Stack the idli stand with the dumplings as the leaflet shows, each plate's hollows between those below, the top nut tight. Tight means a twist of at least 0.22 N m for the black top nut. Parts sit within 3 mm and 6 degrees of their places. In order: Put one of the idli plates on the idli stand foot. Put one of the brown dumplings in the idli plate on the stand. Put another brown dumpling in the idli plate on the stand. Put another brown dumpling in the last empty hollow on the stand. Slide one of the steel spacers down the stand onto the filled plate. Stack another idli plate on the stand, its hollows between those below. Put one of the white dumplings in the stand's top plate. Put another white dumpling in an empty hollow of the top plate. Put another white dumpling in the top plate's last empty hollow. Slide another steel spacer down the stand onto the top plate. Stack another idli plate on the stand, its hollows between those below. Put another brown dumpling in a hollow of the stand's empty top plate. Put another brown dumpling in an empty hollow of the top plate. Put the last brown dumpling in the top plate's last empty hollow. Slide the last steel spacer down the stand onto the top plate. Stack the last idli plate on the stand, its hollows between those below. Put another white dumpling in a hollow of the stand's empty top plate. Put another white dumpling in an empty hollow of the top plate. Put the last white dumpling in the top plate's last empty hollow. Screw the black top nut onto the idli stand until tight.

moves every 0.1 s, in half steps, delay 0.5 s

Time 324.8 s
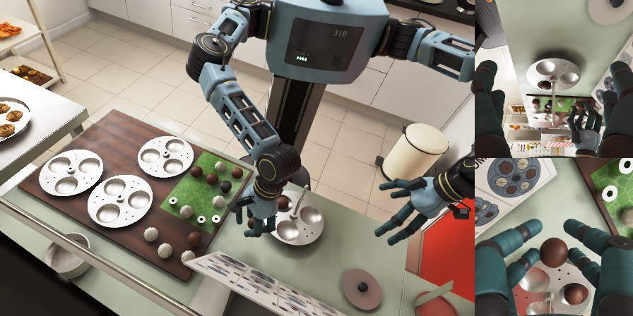C549 R527670342485599492449500586021t519481630i519518630m481523631r481476631e495599411 L602647341465593514463500407112t519566631i519434631m481434631r481566631e659588400

hold
hold
hold
hold
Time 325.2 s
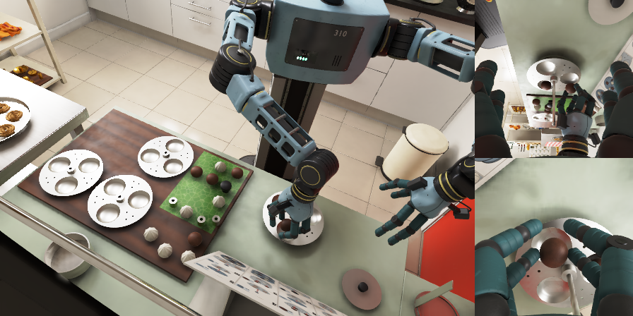C549 R547676345485599491445500584021t519481630i519518630m481523631r481476631e508603408 L602647341465593514463500407112t519566631i519434631m481434631r481566631e659588400

hold
R497498502
R495498503
hold
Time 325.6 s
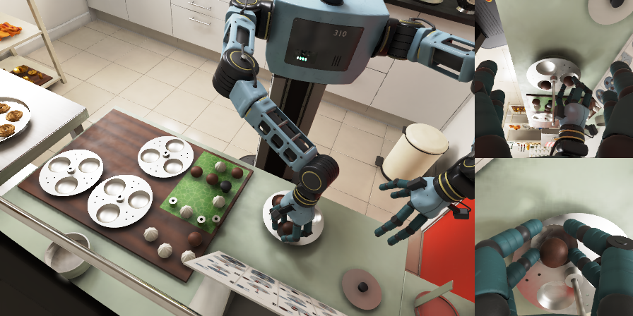C549 R548680345486599490445500584021t519481630i519518630m481523631r481476631e509606408 L602647341465593514463500407112t519566631i519434631m481434631r481566631e659588400

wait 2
R499502503
R498506501
R498506501t500498500i500503500m500498499r500502499
R497506502t500494501i500507501m500502500r500499500
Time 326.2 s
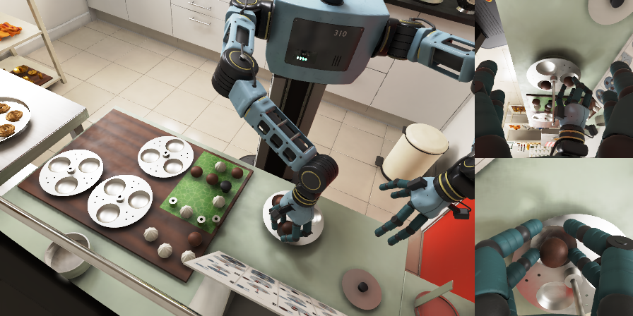C549 R548680345486599490445500584021t519481630i519518630m481523631r481476631e508606408 L602647341465593514463500407112t519566631i519434631m481434631r481566631e659588400

Rt500492501i500510501m500504500r500496500
Rm500504500
Rt500496500
hold
hold
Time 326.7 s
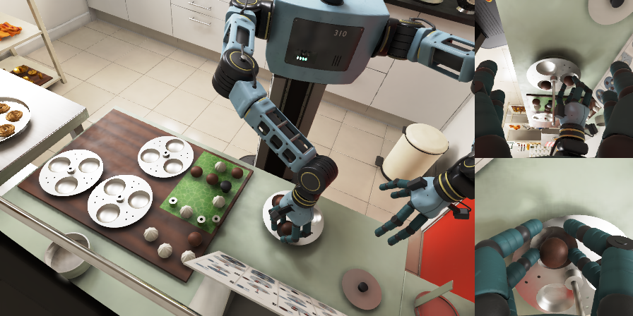C549 R548681345486599490445500584021t519481630i519518630m481523631r481476631e509606408 L602647341465593514463500407112t519566631i519434631m481434631r481566631e659588400

R497474499500496500500
R490450492500488500500t500498500i500503500m500502500r500498500
R470440477500464500500
R450448471500440500500r500498500
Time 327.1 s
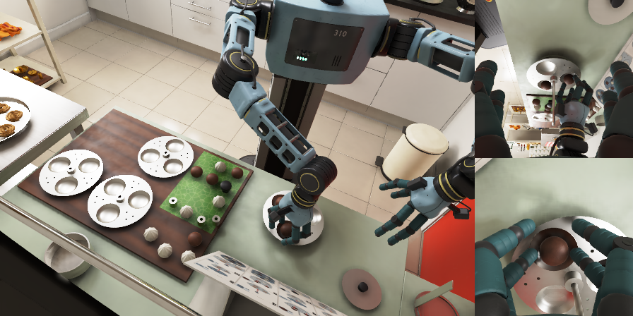C549 R548681345486599490445500584039t519472631i519527631m481528631r481473631e509606408 L602647341465593514463500407112t519566631i519434631m481434631r481566631e659588400

R438466508500422500500
R439486557500416500500e388468531
R447498598500416500500e376470544
R455504614500416500500
R460506618502416499500
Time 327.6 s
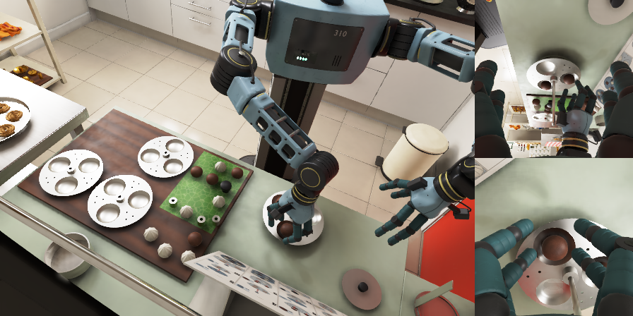C549 R546675343487599489438500579042t519471631i519529631m481529631r481471631e507603408 L602647341465593514463500407112t519566631i519434631m481434631r481566631e659588400

R461508615502416499500
R461508615503416501500
R461508615503418501500
R463508614503418501500
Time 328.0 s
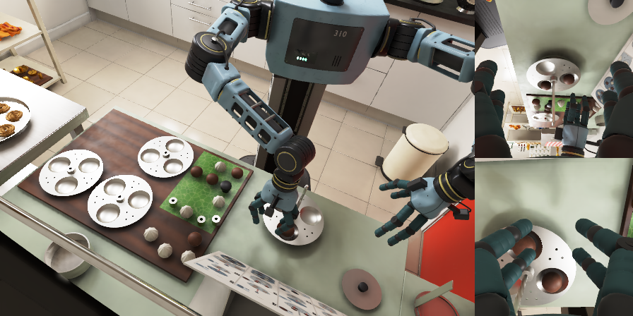C549 R536671348493598483408500540043t519470631i519530631m481529631r481471631e489598413 L602647341465592514463500407112t519566631i519434631m481434631r481566631e659588400

R463508611503420501500
R470508596503430501500
R476506576503444501500
R485504546503466501500
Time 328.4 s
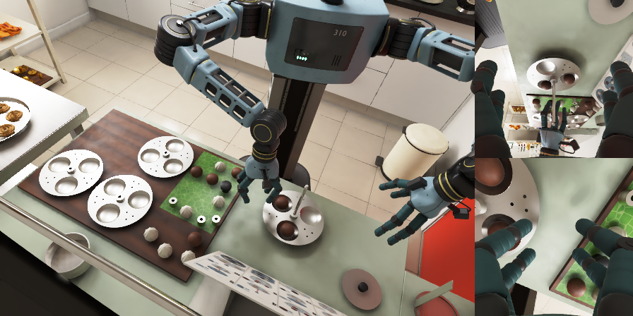C549 R529672368502598481401500488043t519470631i519530631m481529631r481470631e470596425 L602647341465593514463500407112t519566631i519434631m481434631r481566631e659588400

hold
hold
hold
hold
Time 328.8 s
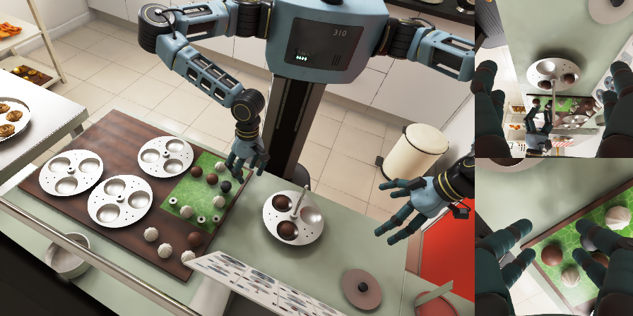C549 R522673387510598484418499443043t519470631i519530631m481529631r481470631e458598439 L602647341465593514463500407112t519566631i519434631m481434631r481566631e659588400

hold
R502500503
hold
hold
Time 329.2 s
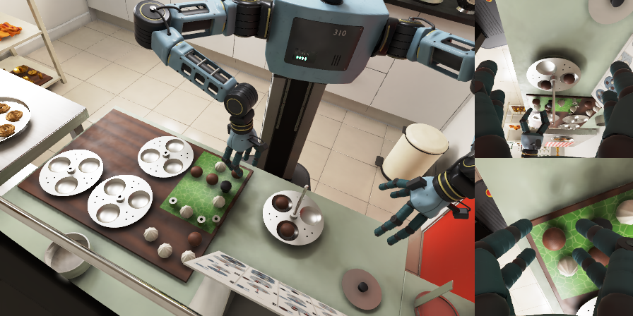C549 R520674393512598487427500431043t519470631i519530631m481529631r481470631e455598444 L602647341465593514463500407112t519566631i519434631m481434631r481566631e659588400

hold
R501526502e507502488
R500550500
R499560498
R498550501t500506500i500494500m500495500r500506500
R498532501t500501500i500498500m500498500r500502500
R499516503t500503499i500495499m500496499r500504499
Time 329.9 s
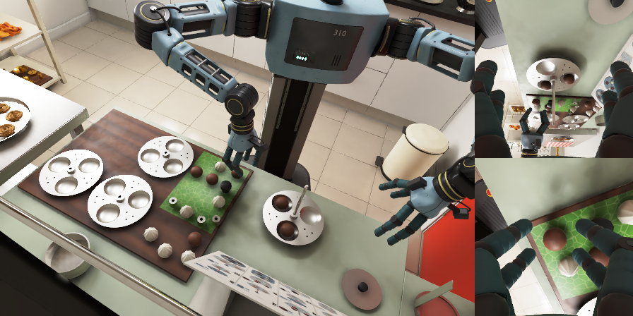C549 R521674393512598487427500431043t519470631i519530631m481529631r481470631e455598444 L602647341465593514463500407112t519566631i519434631m481434631r481566631e659588400

Rt500505500i500495500m500495500r500505500
Rt500505500r500504500
Rm500500501r500500501
R501500502t500504500i500496500m500502500r500498500
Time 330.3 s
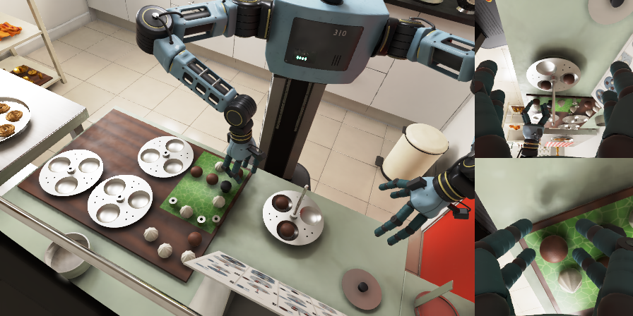C549 R521683393512599488427500432042t519471631i519529631m481529631r481471631e456601441 L602647341465593514463500407112t519566631i519434631m481434631r481566631e659588400

Rt500501500i500498500m500497500r500503500
Rt500502499i500497499m500495499r500505499
Rt500501499i500497499m500493499r500506499
Rt500502500r500506499
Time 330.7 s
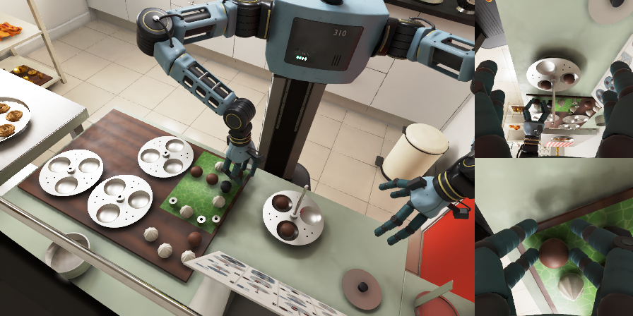C549 R520685393512598487427500432031t519477631i519524631m481525631r481475631e456602441 L602647341465593514463500407112t519566631i519434631m481434631r481566631e659588400

Rt500501500
R501494502
R501472502r500505499
R507446500500498500500
R534424494500494500500
R569418485500490500500
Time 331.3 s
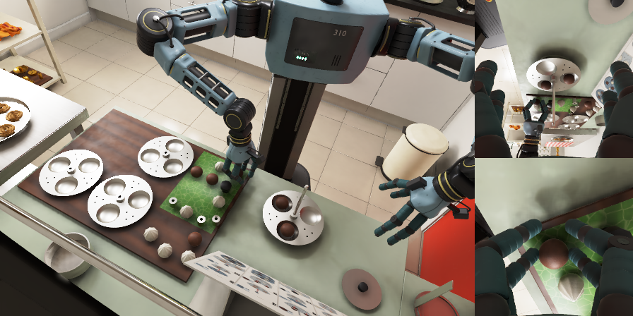C549 R521685393512598487427500432022t519481630i519519630m481524631r481476631e456602441 L602647341465593514463500407112t519566631i519434631m481434631r481566631e659588400

R605436478500486500500e559466420
R630460471502484499500e583476401
R641478466500482500500e604482397
R644488464500482500500
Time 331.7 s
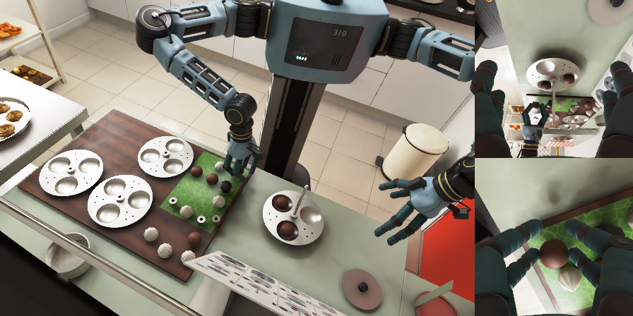C549 R521680392512598487428500431021t519481630i519519630m481524631r481476631e456600442 L602647341465593514463500407112t519566631i519434631m481434631r481566631e659588400

R639490453499484498500
R633494440499484498500
R623498421498484497500
R610502405498484497500
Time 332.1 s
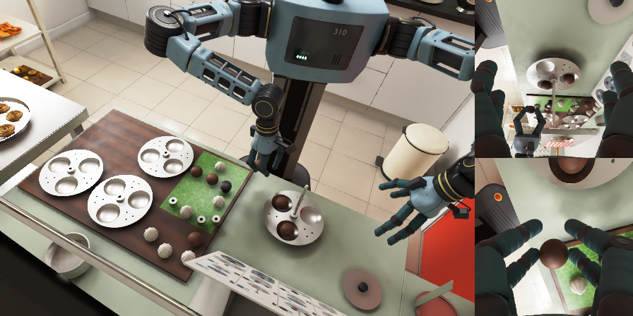C549 R540669388513599489434500425021t519481630i519519630m481524631r481476631e465595430 L602647341465593514463500407112t519566631i519434631m481434631r481566631e659587400

R591508391498484497500
R567516391496484498500
R513532422496484498500
R462550461496486498500
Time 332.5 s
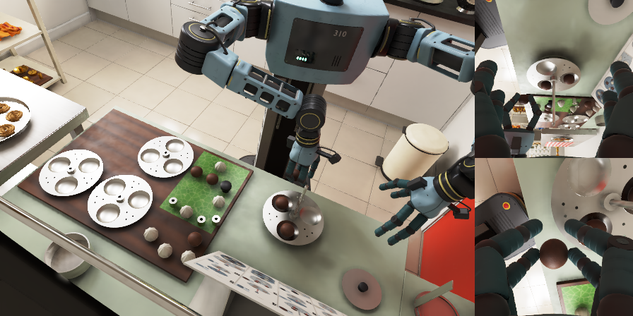C549 R564668379513599491442500419021t519481630i519519630m481523631r481476631e486595414 L602647341465593514463500407112t519566631i519434631m481434631r481566631e659588400

R447556489
R464550500497496499500
R488532503
hold
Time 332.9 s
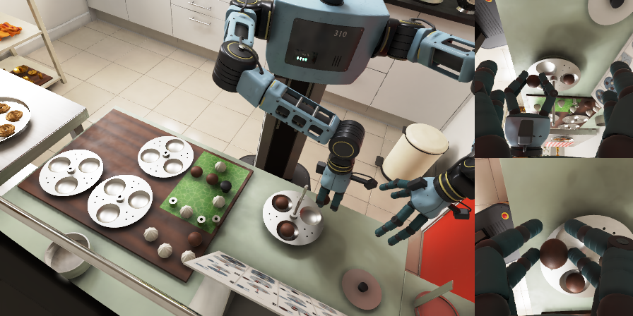C549 R580670360515599493450501413021t519481630i519519630m481523631r481476631e508601408 L602647341465593514463500407112t519566631i519434631m481434631r481566631e659588400

hold
R498500501
hold
hold
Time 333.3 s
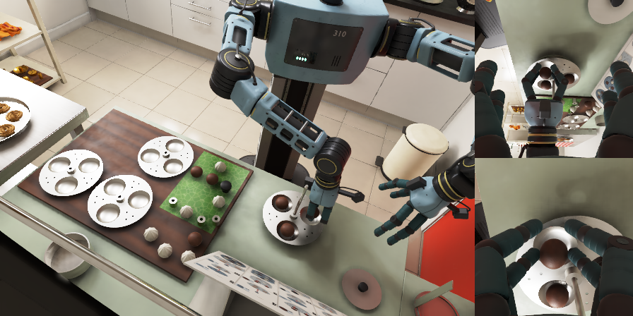C549 R574679357516598493455501411021t519481630i519519630m481523631r481476631e507606408 L602647341465593514463500407112t519566631i519434631m481434631r481566631e659588400

R497502502
R496506501m500496499
R494506502t500498500i500502500m500498499r500502499
R496504501t500494501i500506501m500502500r500499500
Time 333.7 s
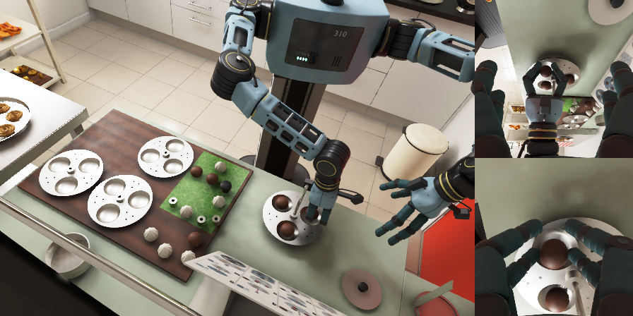C549 R574680357515599493455500411021t519481630i519519630m481523631r481476631e507607408 L602647341465593514463500407112t519566631i519434631m481434631r481566631e659588400

R496502501t500492501i500509501m500504500r500496500
Rt500493501m500504500r500496500
hold
hold
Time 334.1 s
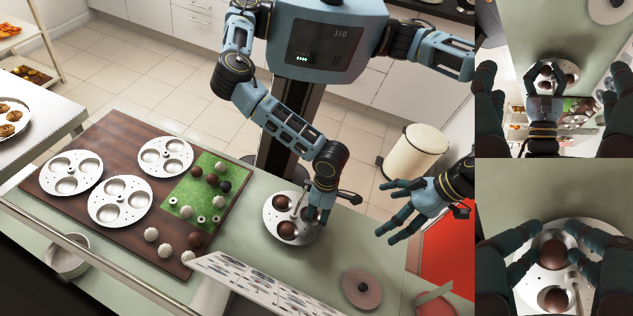C549 R574681357515599493455500411021t519481630i519519630m481523631r481476631e507607408 L602647341465593514463500407112t519566631i519434631m481434631r481566631e659588400

Rm500502500
Rm500503500
hold
hold
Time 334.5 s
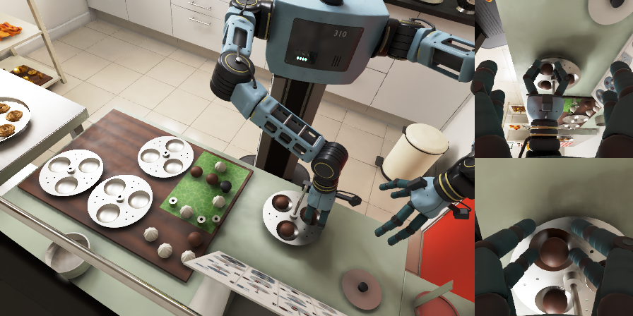C549 R573682357515599493455500411037t519473631i519527631m481526631r481473631e507608408 L602647341465593514463500407112t519566631i519434631m481434631r481566631e659588400

hold
R497500502m500503501
hold
hold
Rm500503501
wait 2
R512472499500506500500t500503500i500498500m500499500r500502500
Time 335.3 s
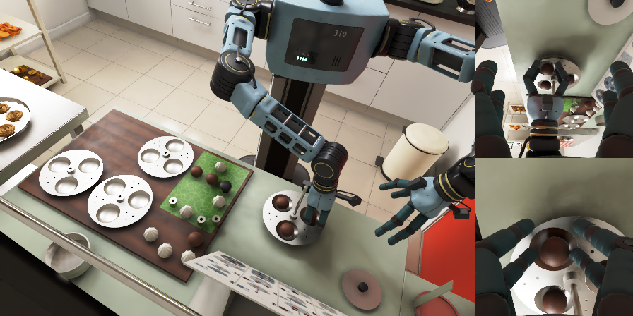C549 R573682357515599493455500411039t519472631i519527631m481527631r481473631e507608408 L602647341465593514463500407112t519566631i519434631m481434631r481566631e659588400

R522446504502516503500t500503499i500497499m500496499r500503499
R519434543507540510500t500503499i500496499m500494498r500504499
R507440589514564517500t500503499i500496499m500494498r500504499e498438501
R486460627519582521500t500501501i500499501m500498501r500501501e483444504
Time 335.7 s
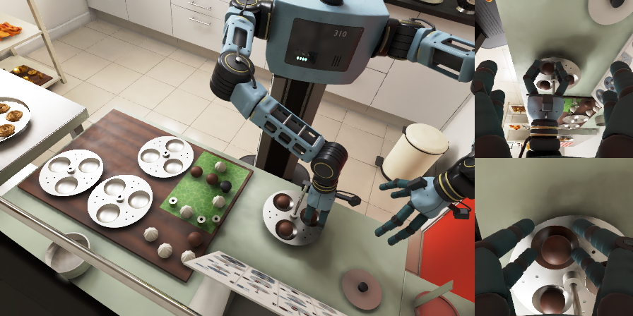C549 R573682357515599493455500411039t519472631i519527631m481529631r481472631e507608408 L602647341465593514463500407112t519566631i519434631m481434631r481566631e659588400

R469478641523588521500t500502500i500498500m500497500r500502500
R443492634525590517500t500499501i500502501m500502501r500498501
R418496615529590512500i500501500m500501500r500500501
R388500570532590508500t500499500
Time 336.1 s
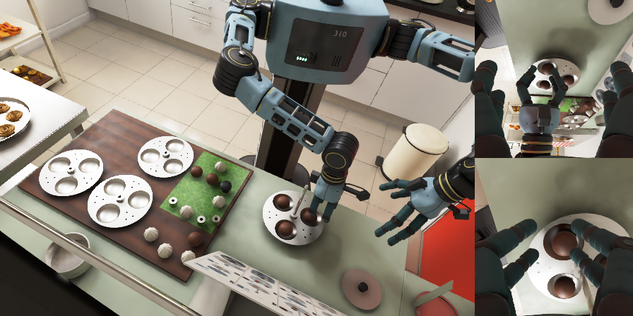C549 R576673360511599493442501419033t519476631i519525630m481525630r481475630e509604408 L602647341465593514463500407112t519566631i519434631m481434631r481566631e659588400

R365502525532590505500
R352504490533590502500
R348506474532588498500
R347508469532588493500e407518559
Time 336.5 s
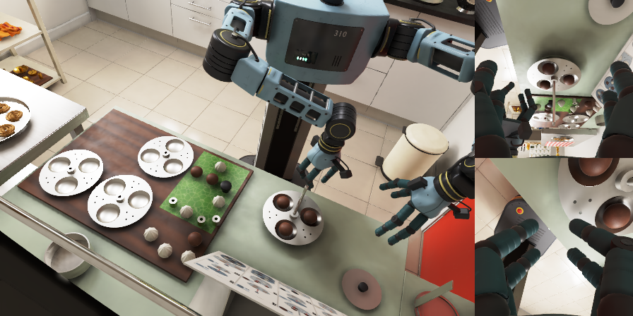C549 R569669384499600503408500460031t519477631i519524631m481523631r481476631e503595409 L602647341465592514463500407112t519566631i519434631m481434631r481566631e659588400

R348506467529590490500e417516563
R346506468527590487500
R346506468524588482500
R346506468520588479500
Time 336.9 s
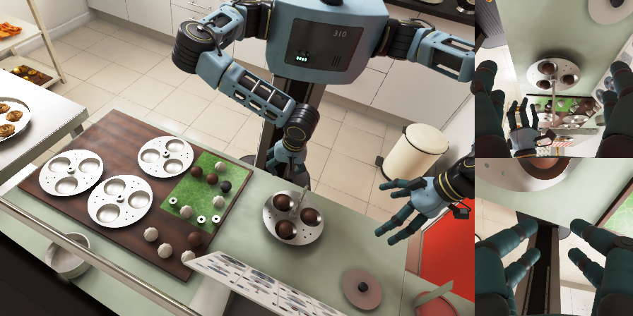C549 R546670388504598521401501514032t519476631i519524631m481524631r481476632e484595415 L602647341465593514463500407112t519566631i519434631m481434631r481566631e659588400

R349506468516588477500
R350506470513588477500
R351506472509588474500
R351506472504588473500
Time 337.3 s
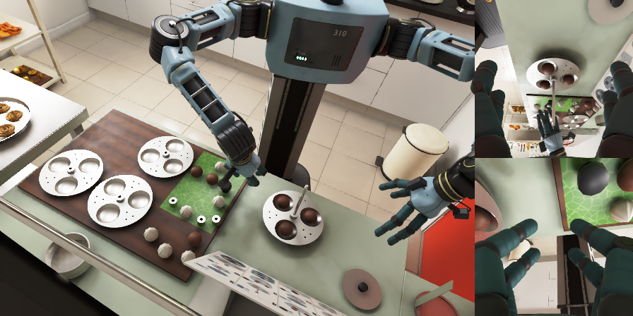C549 R520671382526592530424501565032t519476631i519524631m481524631r481476632e468598427 L602647341465593514463500407112t519566631i519434631m481434631r481566631e659588400

R355506474502586474500
R377506478500574478500
R407504483496556483500
R447502489496534491500
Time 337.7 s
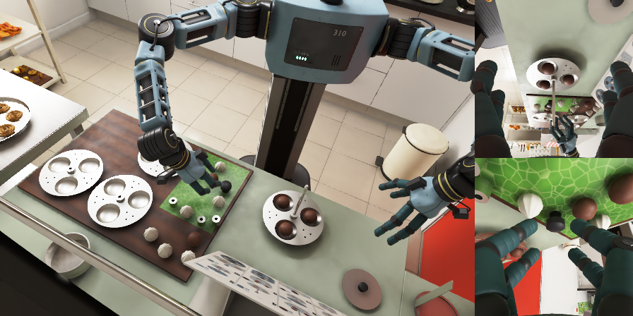C549 R493672375554583517469500595032t519476631i519524631m481524631r481476632e458604438 L602647341465593514463500407112t519566631i519434631m481434631r481566631e659588400

R478500496
hold
hold
hold
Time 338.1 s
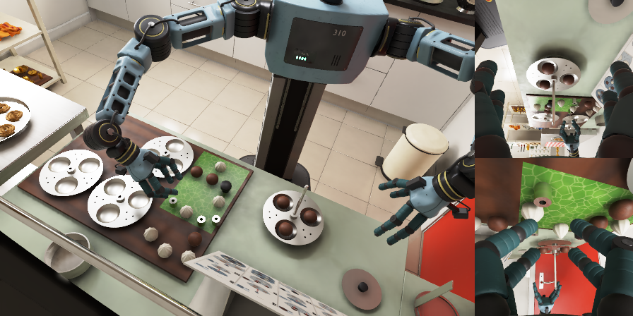C549 R469673369568573488518499598032t519476631i519524631m481524631r481476632e454608446 L602647341465593514463500407112t519566631i519434631m481434631r481566631e659588400

hold
hold
R507496503
R508496502
hold
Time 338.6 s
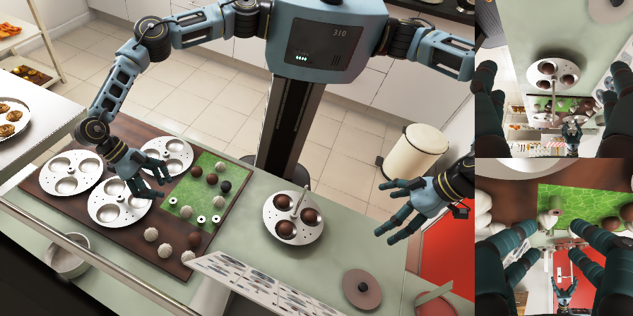C549 R464673368568570480528500596032t519476631i519524631m481524631r481476632e454610447 L602647341465593514463500407112t519566631i519434631m481434631r481566631e659588400

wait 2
R514514500e505498489
R529528497
R542542494
R546546493
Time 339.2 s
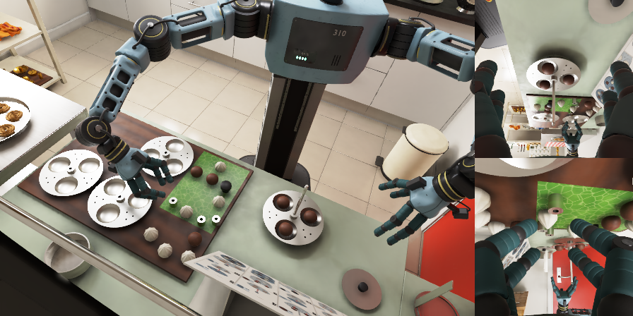C549 R464673368568571480528500596032t519476631i519524631m481524631r481476632e453610447 L602647341465593514463500407112t519566631i519434631m481434631r481566631e659588400

R538542496
R528530498t500506500i500495500m500495500r500506499
R516516499t500510500i500490500m500490500
R510506501t500505500
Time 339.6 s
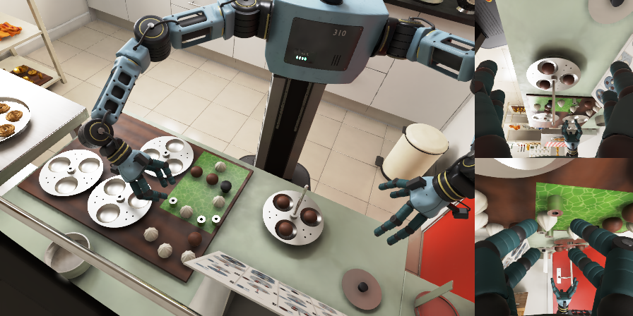C549 R466675368568570480528500596032t519476631i519524631m481524631r481476632e454609447 L602647341465593514463500407112t519566631i519434631m481434631r481566631e659588400

R506502501t500505500i500496500m500496500r500505500
Rt499500500i500502500m500497500r500504500
Rr500504500
Rt500505498i500490497m500492497r500507497
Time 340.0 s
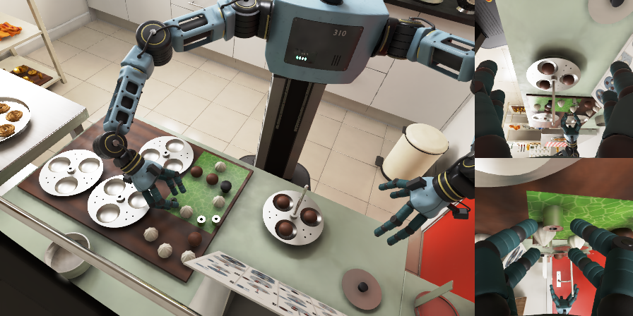C549 R473683366568570480528500596031t519477631i519524631m481524631r481477631e455612445 L602647341465593514463500407112t519566631i519434631m481434631r481566631e659588400

Rt501512495i500481493m500484493r500514493
R502492503t501516493i500474489m500478489r500520490
R508468502500504500500m500483491
R519438499500508500500t500515494m500488494
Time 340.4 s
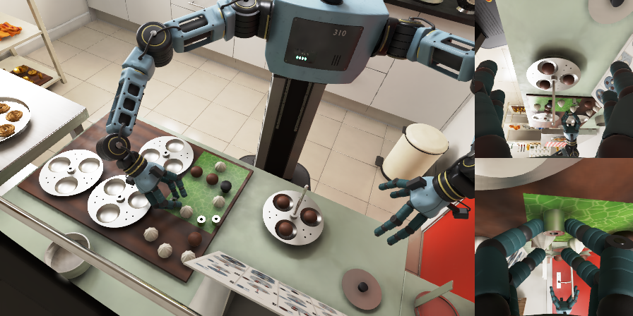C549 R474684366568570480528500596020t519483631i519518631m481516631r481483631e455612445 L602647341465593514463500407112t519566631i519434631m481434631r481566631e659588400

R557416496500520500500
R595406492500532500500
R630408490500540500500
R645414487499544498500
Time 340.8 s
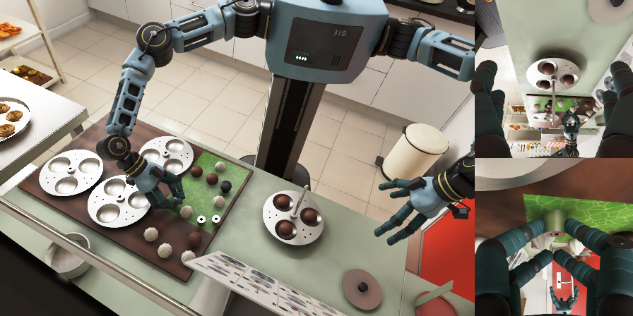C549 R474683366568571480529500596016t519485630i519517631m481505627r481493627e455612446 L602647341465593514463500407112t519566631i519434631m481434631r481566631e659588400

R651420486499544498500
R654422486499544498500e509458477
R654422486499544498500e519444453
R654422486498544497500e532434433
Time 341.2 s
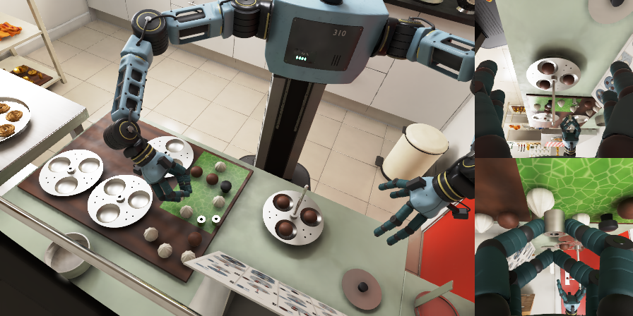C549 R482672365565571473539500592016t519485630i519517631m481505627r481494627e451606452 L602647341465593514463500407112t519566631i519434631m481434631r481566631e659588400

R654424486498544497500e551430414
R654426486499544498500e568432400
R650436487499542498500i501476489r500512495e585440393
R640448486499540498500e596456395
